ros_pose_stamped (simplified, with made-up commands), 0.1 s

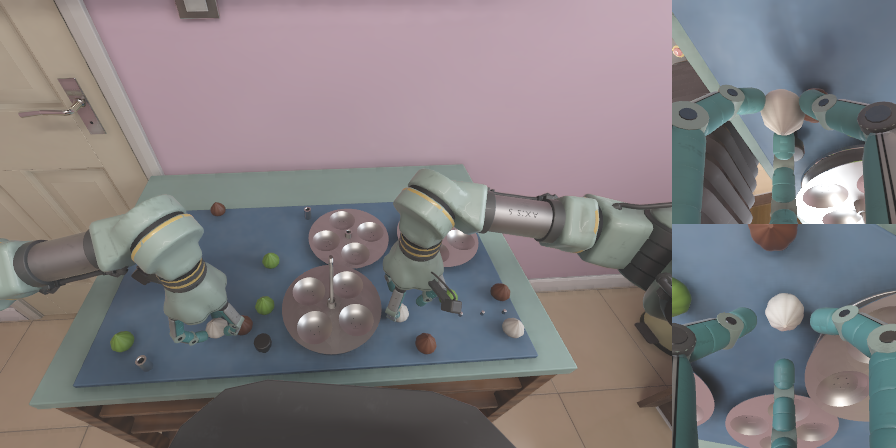R 429 -96 74, 0 0 -100, 0 100 0, 46, tips 0 -31 147, 26 16 147, -26 16 147. L 355 231 75, 1 -1 -100, 96 29 1, 30, tips 0 21 146, 21 -12 146, -20 -12 147. Base. Camera 106 7 599, 69 5 -72, 7 -100 0
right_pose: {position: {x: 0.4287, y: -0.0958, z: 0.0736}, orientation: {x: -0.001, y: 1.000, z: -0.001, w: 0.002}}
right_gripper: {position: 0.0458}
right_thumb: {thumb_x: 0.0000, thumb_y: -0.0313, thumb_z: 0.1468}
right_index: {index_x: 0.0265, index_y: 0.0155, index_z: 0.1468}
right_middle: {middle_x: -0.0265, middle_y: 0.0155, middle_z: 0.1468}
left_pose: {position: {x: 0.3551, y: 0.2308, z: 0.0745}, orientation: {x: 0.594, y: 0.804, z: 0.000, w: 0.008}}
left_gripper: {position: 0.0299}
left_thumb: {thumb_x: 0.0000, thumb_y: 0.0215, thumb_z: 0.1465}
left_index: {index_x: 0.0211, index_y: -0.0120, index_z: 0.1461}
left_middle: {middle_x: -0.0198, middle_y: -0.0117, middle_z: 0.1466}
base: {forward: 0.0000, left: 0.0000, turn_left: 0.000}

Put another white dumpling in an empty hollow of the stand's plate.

right_pose: {position: {x: 0.4290, y: -0.0961, z: 0.0736}, orientation: {x: -0.001, y: 1.000, z: 0.000, w: 0.002}}
right_gripper: {position: 0.0462}
right_index: {index_x: 0.0268, index_y: 0.0158, index_z: 0.1469}
right_middle: {middle_x: -0.0268, middle_y: 0.0158, middle_z: 0.1469}
left_pose: {position: {x: 0.3597, y: 0.1615, z: 0.0889}, orientation: {x: 0.576, y: 0.817, z: -0.001, w: 0.014}}
left_gripper: {position: 0.0148}
left_thumb: {thumb_x: 0.0000, thumb_y: 0.0173, thumb_z: 0.1450}
left_index: {index_x: 0.0171, index_y: -0.0093, index_z: 0.1444}
left_middle: {middle_x: -0.0142, middle_y: -0.0079, middle_z: 0.1444}
base: {forward: 0.0002, left: 0.0000, turn_left: 0.000}
